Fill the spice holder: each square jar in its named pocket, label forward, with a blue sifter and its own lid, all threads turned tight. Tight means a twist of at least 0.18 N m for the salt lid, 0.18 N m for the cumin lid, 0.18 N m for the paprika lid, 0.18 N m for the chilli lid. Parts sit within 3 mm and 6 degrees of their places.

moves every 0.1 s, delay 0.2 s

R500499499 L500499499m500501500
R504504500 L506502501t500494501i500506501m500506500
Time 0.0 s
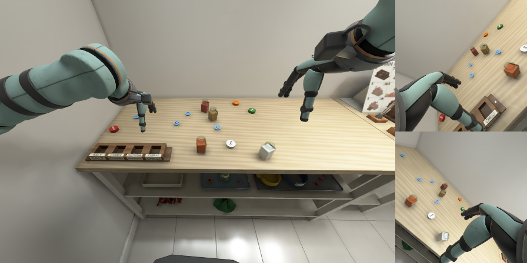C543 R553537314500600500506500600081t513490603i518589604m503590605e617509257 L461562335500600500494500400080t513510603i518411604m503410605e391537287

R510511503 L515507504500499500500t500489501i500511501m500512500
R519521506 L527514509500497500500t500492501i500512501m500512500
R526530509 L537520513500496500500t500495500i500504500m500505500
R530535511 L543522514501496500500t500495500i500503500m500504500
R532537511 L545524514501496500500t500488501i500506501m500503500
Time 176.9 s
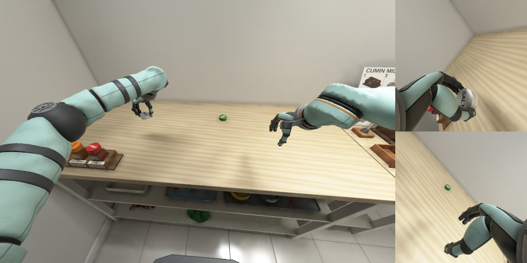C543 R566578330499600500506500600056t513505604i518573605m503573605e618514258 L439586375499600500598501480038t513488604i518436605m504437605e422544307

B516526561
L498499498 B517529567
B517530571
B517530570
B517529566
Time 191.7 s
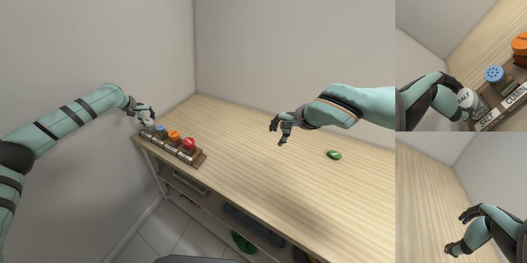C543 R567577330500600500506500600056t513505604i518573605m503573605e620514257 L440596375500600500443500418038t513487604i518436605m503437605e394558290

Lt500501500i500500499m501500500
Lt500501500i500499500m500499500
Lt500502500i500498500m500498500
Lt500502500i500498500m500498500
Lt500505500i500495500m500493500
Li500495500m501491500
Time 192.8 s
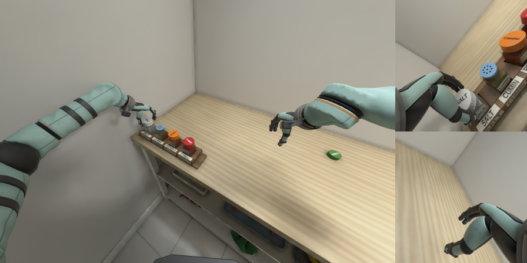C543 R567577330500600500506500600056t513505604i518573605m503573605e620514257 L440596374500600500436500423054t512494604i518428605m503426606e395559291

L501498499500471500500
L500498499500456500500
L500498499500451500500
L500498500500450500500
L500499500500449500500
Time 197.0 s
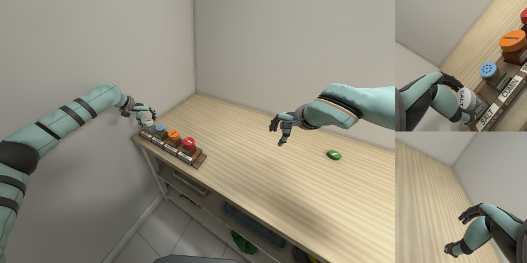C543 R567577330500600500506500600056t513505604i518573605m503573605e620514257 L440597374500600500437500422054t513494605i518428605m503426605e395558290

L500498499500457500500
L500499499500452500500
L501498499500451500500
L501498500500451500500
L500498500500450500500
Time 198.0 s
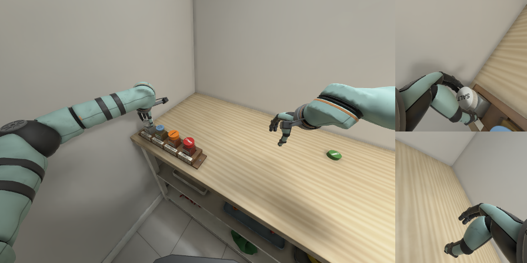C543 R567577330500600500506500600056t513505604i518573605m503573605e620514257 L439597375501600501583499444052t513493605i518429605m503429605e414549303

L500498498500491501500t500496500i500505500m500505500
Lt500496500i500505500m500505500
Lt500501500i500501500m500505500
L500499498i500499500m500503500
Lt500492499i500505499m500502499
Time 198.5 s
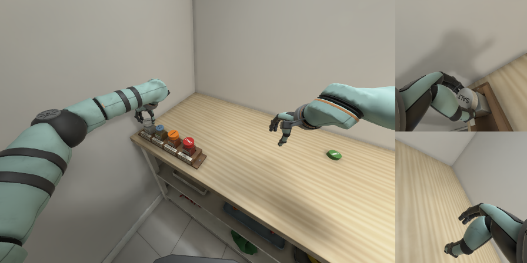C543 R567577330500600500506500600056t513505604i518573605m503573605e620514257 L439597375500600501597500476041t513489605i518435606m503436606e422548305

Lt501483497i499511498m500504498
Lt501477496i499514497m500506498
L500498498500503500500t501481497i499513498
L500498498500520499500t501478495i500515497m501507498
L500499498500538499500t501477495i500516497m501508498
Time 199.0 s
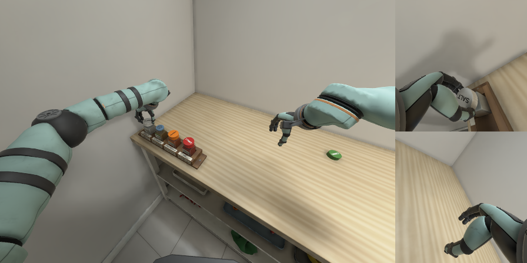C543 R567577330500600500506500600056t513505604i518573605m503573605e620514257 L439597375499600500596501474038t513487604i518435605m503437605e421548305

L500499498500545500500t501476494i500517496
L500499498500546500500t501473493i499520495m500510497
L500499498500547499500t502470491i499522494m500511497
L501499498500545499500t502468490i499523494
L500498498500535500500m501511497
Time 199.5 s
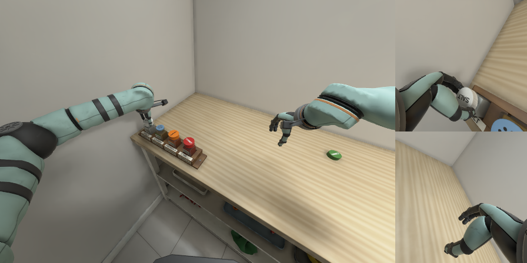C543 R567577330500600500506500600056t513505604i518573605m503573605e620514257 L440597375500600500547500412038t513486604i518436605m503437605e402552296

L500498499500524499500
L501498499500519499500
L500498498500518499500
L500498498500518499500
L500499498500518500500e497501497
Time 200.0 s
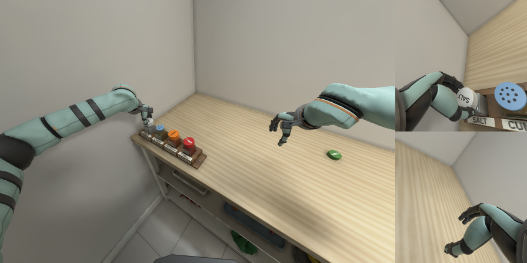C543 R567577330500600500506500600056t513505604i518573605m503573605e620514257 L440597375500600500498500400037t513486604i519436605m504437605e395554291

L500498498500518500500
L501498498500518500500
L501499498500518500500
L501499498499517500500
L501498497499511500500
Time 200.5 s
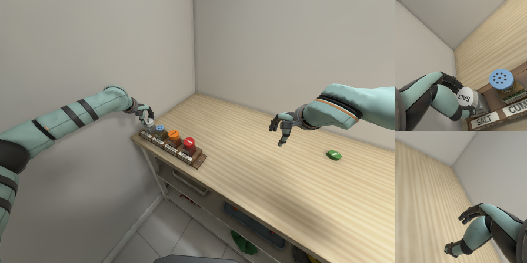C543 R567577330500600500506500600056t513505604i518573605m503573605e620514257 L440597375500600501465501406037t517486604i518435605m503437605e393555289

hold
Lt494469490
hold
L501498498500500500500t493469490
hold
Lt492469490
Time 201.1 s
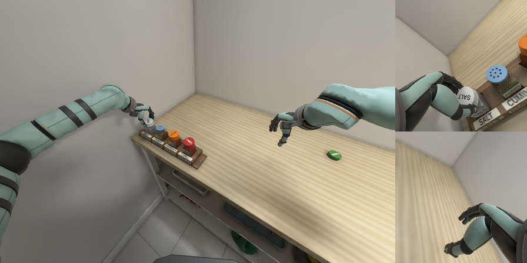C543 R567577330500600500506500600056t513505604i518573605m503573605e620514257 L440597375500600501458501409036t519486604i518435605m503438605e393556289

hold
L500498499500500500500t491469490
hold
L501498498
Lt491469490
Lt493470490i499522494
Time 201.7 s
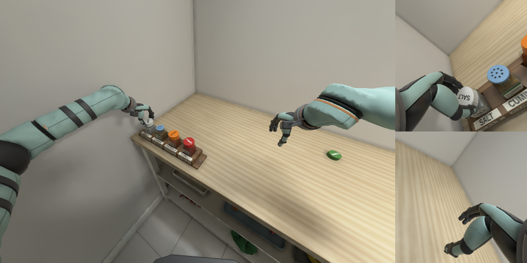C543 R567577330500600500506500600056t513505604i518573605m503573605e620514257 L439597375500600501459501409037t517486604i518435605m503438605e393556289

L501498497500502500500t495485497i500511498m501505499
L502498497500503500500t501500500i501500500m500501500
L501498497500503500500t501501500i500499500m500499500
Lt500501500i500499500m500498500
L501499498t499502500i500498500m500498500
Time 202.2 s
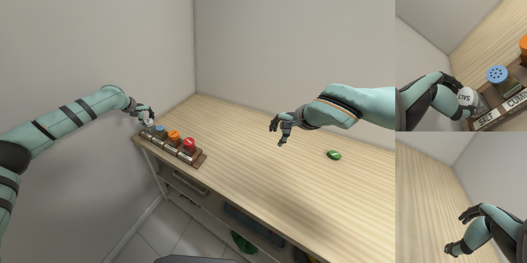C543 R567577330500600500506500600056t513505604i518573605m503573605e620514257 L440597375500600501457501410040t519487605i518433605m502437605e393556289

Lt499503500i500497500m500497500
Lt497509500i500491500m501491500
Lt496507500i500493500m501489500
Lt496504500i500497500m501493500
Li500501500m501499500
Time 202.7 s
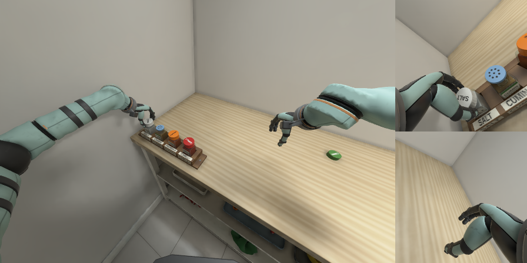C543 R567577330500600500506500600056t513505604i518573605m503573605e620514257 L440597374500600500456500410055t516494605i518425606m503428605e393556289

Lt498500500
hold
Lt499499500
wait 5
L501498499
hold
hold
R502499499i500501500
R511502500500503500500t500498500i500502500m500502500
R522505502500506500500 L500495499
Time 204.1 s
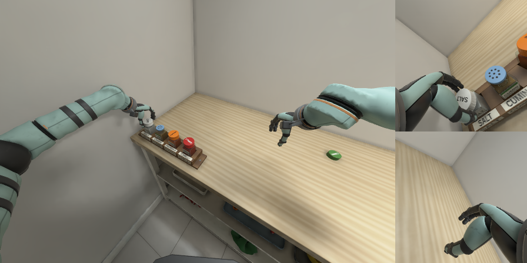C543 R567577330500600500506500600056t513505604i518573605m503573605e620515257 L440597375500600500456500410055t513494605i518426606m504427605e393556289

R535508504500508500500 L500484498
R546510505500510500500 L501474494500499500500
R551512504500511500500 L505471478500494500500
R551512504501512500500 L509472462500489500500
R551512505501513499500 L511478451499487500500
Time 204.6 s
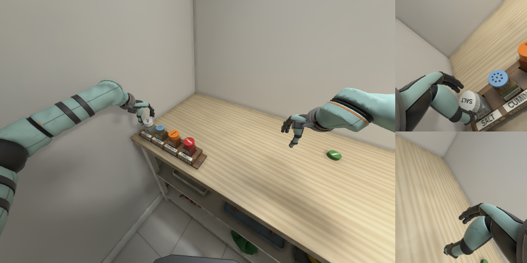C543 R585582332499600500520500598059t513503604i518575605m503575605e625519250 L440590372500600500458500409055t513494605i518426606m504427605e391551287

R552512505500513499500 L511484446499485500500
R551512506500512499500 L511486446499484500500
R551512506500512499500e501505502 L511487449499485499500
R552513506501512499500e499502505 L509490460499489499500
R551512506501512499500e499504507 L506493472498492500500
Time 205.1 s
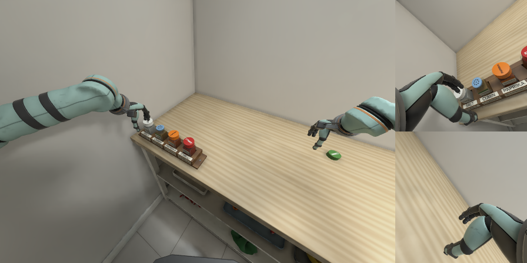C543 R614590336499600500543501590059t513503604i518575605m503575605e628524247 L447579346500600501484501401055t513494605i518426606m504427605e382540277

R551512506500512499500 L502496485
R550512507500512499500 L500498495
R547513507501512499500
R541515505501510499500
R525517502501506499500 L499499499500500500500
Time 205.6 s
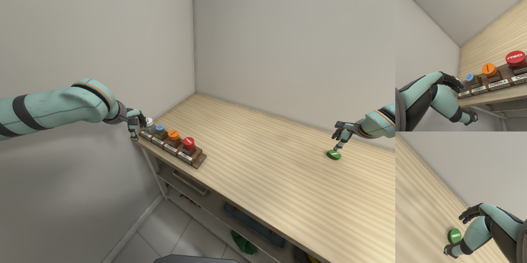C543 R643598340499600499562501578059t513503604i518575605m503575605e627527252 L449577335500600500494500400055t513494605i518426606m504427605e381537276

R509516501
R501509500
R499503499
R499500499500501500500
hold
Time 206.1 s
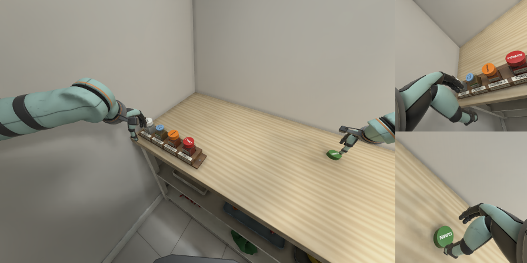C543 R652606341500600500568500573059t513503604i518575605m503575605e627531256 L449577335500600500494500400055t513494605i518426606m504427605e381537276

L500499499
hold
hold
R498505499
R498512499
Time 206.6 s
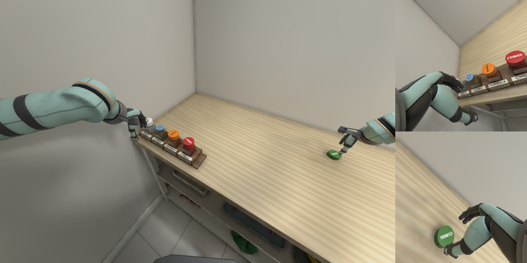C543 R652607341500600500569500573059t513503604i518575605m503575605e626531256 L449577335500600500494500400055t513494605i518426606m504427605e381537276

R498517500
R498518500t500504500i500498500m500497500
R499515499t500506500i500496500m500495500
R499510498t500506500i500496500
R499504499t500505500i500496500m500495500
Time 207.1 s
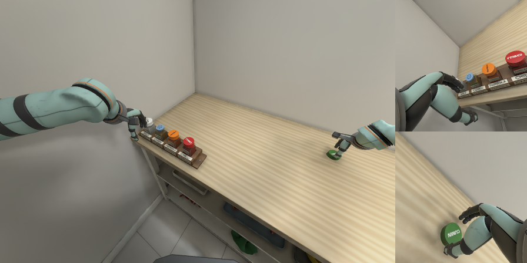C543 R652615341500600500569500572057t513505604i518574605m503574605e626535259 L449577335500600500494500400055t513494605i518426606m504427605e381537276

Rt500505500i500495500m500495500
Rt500505500i500495500m500495500
Ri500495500m500495500
Rt500504500i500495500m500495500
Rt500499500i500498500m500500499
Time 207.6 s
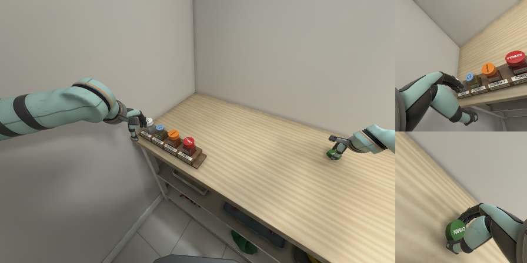C543 R652618341500600500569500573042t513512604i518567605m503566606e626536260 L449577335500600500494500400055t513494605i518426606m504427605e381537276

Rt500507499i500496499m500498499
Rt501516498i499492499m500496499
Rt502522496i499488498m500493499
hold
R499496498t501514498i500490499
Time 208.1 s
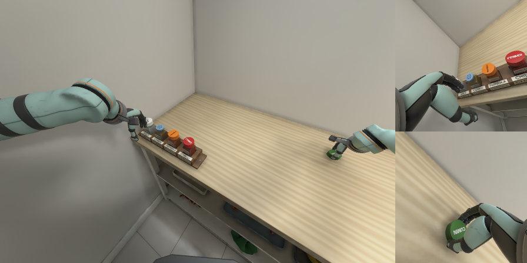C543 R652618341500600500569500573039t513514604i518565605m503566605e626536260 L449577335500600500494500400055t513494605i518426606m504427605e381537276

R499486499
R495475499500498500500
R479471499500493500500i499490498
R463472500500488500500t500516497
R452477501500485500500t501518496i499489497
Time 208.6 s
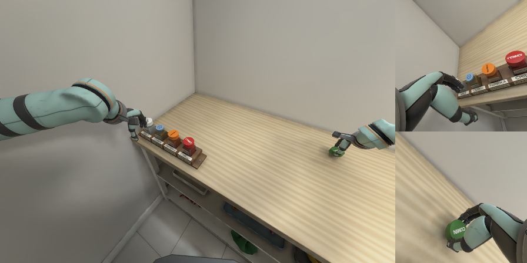C543 R648609341500600500565500576039t513513605i518565606m503565605e627532256 L449577335500600500494500400055t513494605i518426606m504427605e381537276

R446482501500483500500t501520495i499488497m501493498e498488497
R444485501500482500500t501521495i500487497m501492498e497490500
R443486501500482501500e496491503
R444486501499482501500
R444486501499481501500
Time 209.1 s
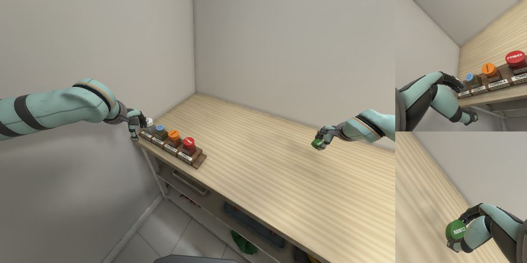C543 R619600342501600501538499592038t513514604i518564605m503565605e626526253 L449577336500600500494500400055t513494605i518426606m504427605e382537276

R444486501500481501500
R443485501500482501500
R443486500499482501500
R444486501500481500500
R446486501500482500500
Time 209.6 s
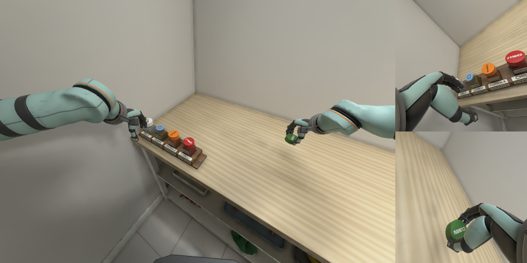C543 R588593343500600500504500600038t513514604i519564605m503565605e622522259 L449577336500600500494500400055t513494605i518426606m504427605e382537276

R450487500500484501500e485493519
R461489500500487501500t501518497i499489499m500493499e486493516
R474492500500491501500t502520496i499488498m500492498
R487495499t502518496i499489498m500493498
R496498498500499500500t501515498i499491499m501494499
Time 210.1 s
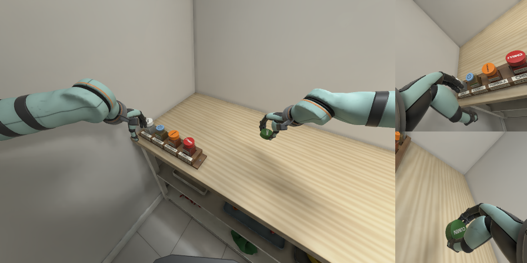C543 R565587344500600500477500597039t513514604i519564605m503565605e616519267 L449577335500600500494500400055t513494605i518426606m504427605e382537276

hold
hold
R501499499500500501500
hold
B500500504
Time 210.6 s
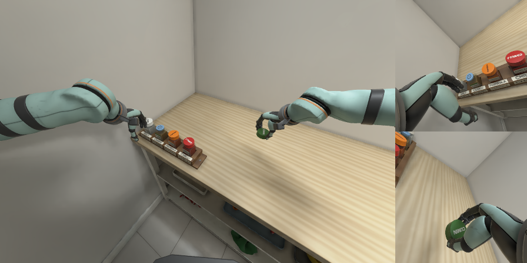C543 R564587344500600500476500597039t513513605i518565606m504565606e616519267 L449577335500600500494500400055t513494605i518426606m504427605e382537276

B501502516
B501504533
B502505548
R496498499500500499500 B502506558
B502507563
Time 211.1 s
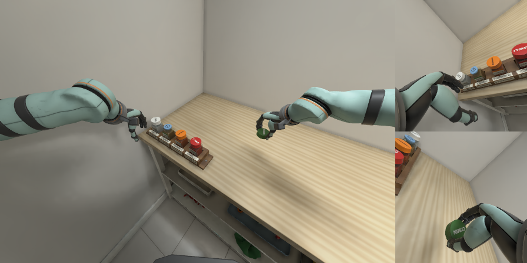C543 R564587344499600500476500597039t513513605i518565606m504565606e615519268 L449577336500600500494500400055t513494605i518426606m504427605e381537276

B503507563
B503506558
B502505547
B501503532
B500502515
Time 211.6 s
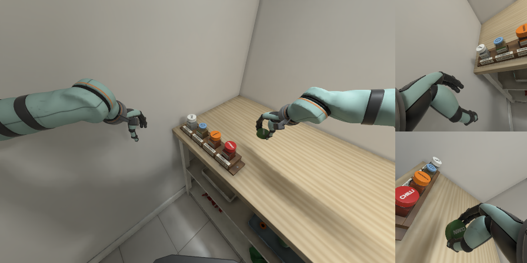C543 R564587344500600500476500597039t513513605i518565606m504565606e616519267 L449577335500600500494500400055t513494605i518426606m504427605e382537275

B501500511
B503499521
R501499500 B506498536
B508497550
B510497560
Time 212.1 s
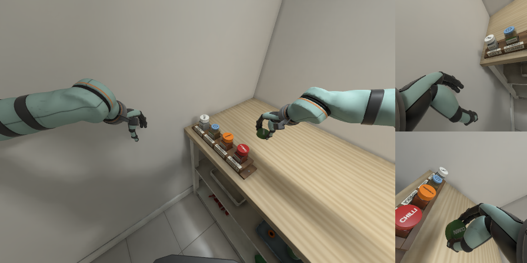C543 R564587344500600500476500597039t513513605i518565606m504565606e615519268 L449577336500600500494500400055t513494605i518426606m504427605e381537277

B510498564
B510498563
B509497556
B507497545
B505499531
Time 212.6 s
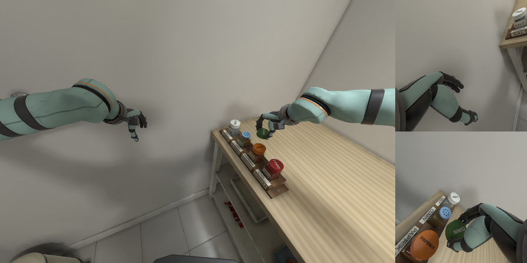C543 R564587344500600500476500597039t513513605i518565606m504565606e616518267 L449577335500600500494500400055t513494605i518426606m504427605e382537275

B502500514
hold
hold
hold
hold
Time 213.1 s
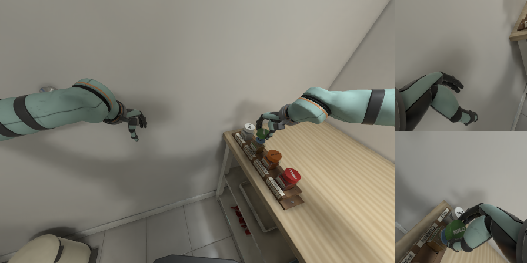C543 R564587344500600500476500597039t513513605i518565606m504565606e616518267 L449577335500600500494500400055t513494605i518426606m504427605e382537276

hold
hold
hold
hold
R499504498
R498508498
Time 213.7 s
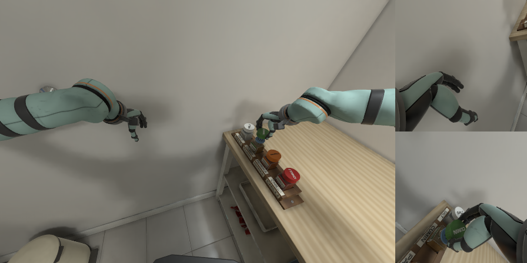C543 R564587344500600500476500597039t513513605i518565606m504565606e616519267 L449577335500600500494500400055t513494605i518426606m504427605e382537276

R499506499
R499502499
R499500499
R500499499
hold
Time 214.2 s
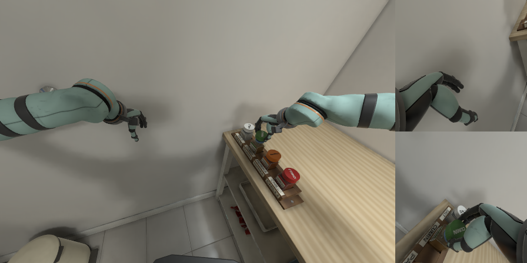C543 R563590344500600500476500597039t513513605i518565606m504565606e615520269 L449577335500600500494500400055t513494605i518426606m504427605e382537276

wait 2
R500500499
R501502499
R502503500
R502503500
R501503500
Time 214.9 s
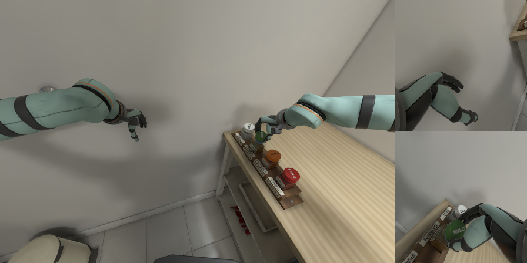C543 R564591344500600500476500597039t513513605i518565606m504565606e615520269 L449577335500600500494500400055t513494605i518426606m504427605e382537276

R500503499
R500503499
R500503499t502515497
R500503499
R500503498
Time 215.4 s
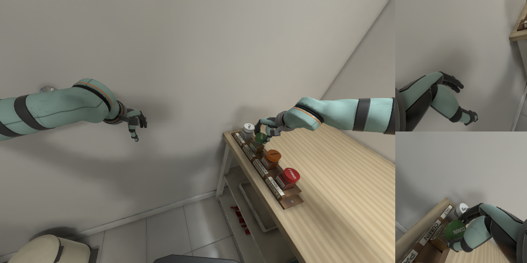C543 R564594344500600500476500597039t513513605i518565606m504565606e615522270 L449577335500600500494500400055t513494605i518426606m504427605e382537276

R500502498
R500502499
R500501499
hold
hold
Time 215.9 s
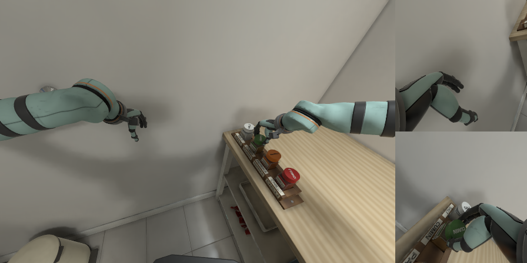C543 R564596344500600500476500597039t514514604i518565606m504565606e615523270 L449577335500600500494500400055t513494605i518426606m504427605e382537276

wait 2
R501500499
hold
Rt500516497i499490498
Rt500518496i499488497m500493498
Rt500520496i499487497m500492498
R500500498500501500500t500521495i499486497
R500500498500519500500
R501500499499541500500
R500500500500552500500
R500500500501555499500
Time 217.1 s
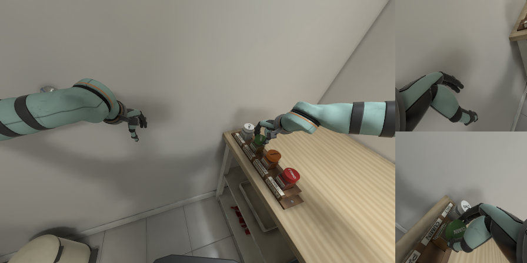C543 R564596344500600499497501600038t513514604i518565605m503565605e612522273 L449577336500600500494500400055t513494605i518426606m504427605e382537276

R501500500500556499500e459493531
R501500500500556499500
R501500500500555499500
R501500500500555499500
R501500499500556499500
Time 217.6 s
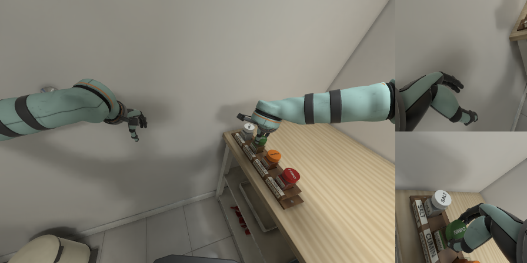C543 R565596345499600500585501552038t512514604i518564605m503565605e593520288 L449578336500600500494500400055t513494605i518426606m504427605e382537276

R502500498500556499500
R502500498500555499500
R501500498500555500500
R501500498500555500500
R501500498500555500500
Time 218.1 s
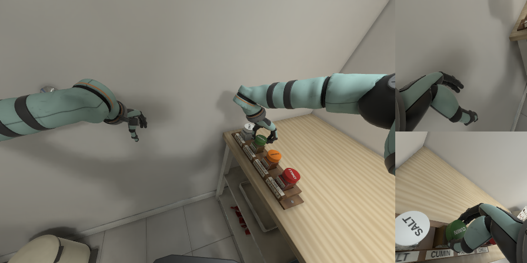C543 R565596345500600500587500451038t512514604i518564605m503565605e578528296 L449578335500600500494500400055t513494605i518426606m504427605e382537276

R501500498501555500500t504521496i499487498
R501500497500553500500t503518496i499489498m501493498
R501499497500536500500t501507499i499495499m500497499
R501499498500514500500t499500500i500500499m500501500
Rt499499500i500501500m500501500
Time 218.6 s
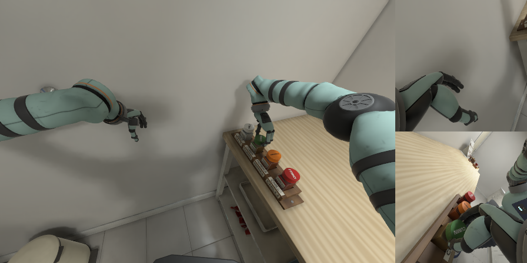C543 R565596344500600500505500400039t512514604i518564605m503565605e577538299 L449577335500600500494500400055t513494605i518426606m504427605e382537276

Rt500498500i500501500m500501500
Rt500498500i500502500m500502500
Rt500495500i500504500m500504500
Rt501494500i500507500m500507500
Ri500505500m500505500
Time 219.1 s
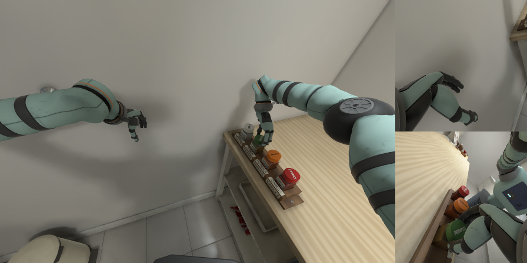C543 R565596344500600500499500400045t511510604i518568605m503568605e577538299 L449577335500600500494500400055t513494605i518426606m504427605e382537276

Rt501498500m500502500
hold
R501499498500496500500
R501499498500489500500
R500499498500474500500
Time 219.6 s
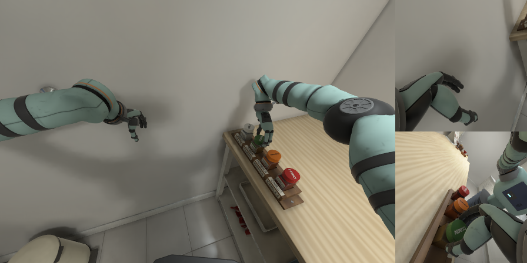C543 R565597344500600500502500400054t512506604i518573605m503573605e576538299 L449577335500600500494500400055t513494605i518426606m504427605e382537275

R500499498500457500500e495489499
R500498498500449500500
R500498499501447500500
R500498499501447500500
R500498499500448500500
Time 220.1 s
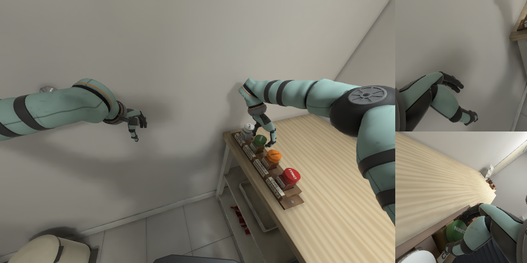C543 R565597345500600500573500431054t512506604i518573605m503573605e577530297 L449577335500600500494500400055t513494605i518426606m504427605e382537275

R500499499500448500500
R500499499500448500500
R500498499500448500500e528490485
R500498498500448501500
R500499498500448501500
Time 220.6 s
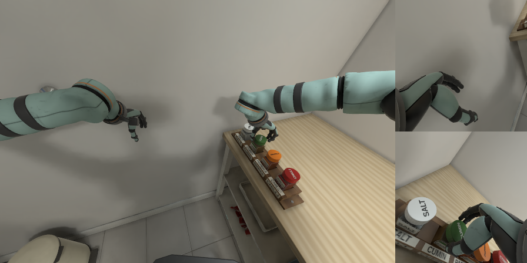C543 R565597345501600500596499527054t512506604i518573605m503573605e589520290 L449578335500600500494500400055t513494605i518426606m504427605e382537276

R500499498500448501500
R501499498500448501500
R501499498500448501500t501503500i500497500m500498500
R501499499500448501500t501506500i500494500m500495500
R502499498500450501500
